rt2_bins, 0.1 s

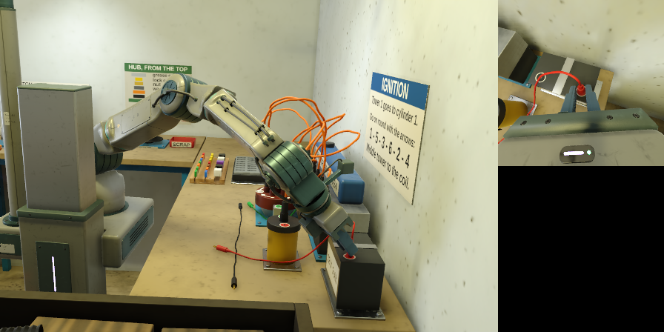R -290 -655 134, 29 -57 -77, -89 -46 1, 17. Base. Camera -1146 -524 512, 96 8 -26, 9 -99 4

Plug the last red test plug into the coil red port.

0 126 130 131 128 128 128 215 128 128 128
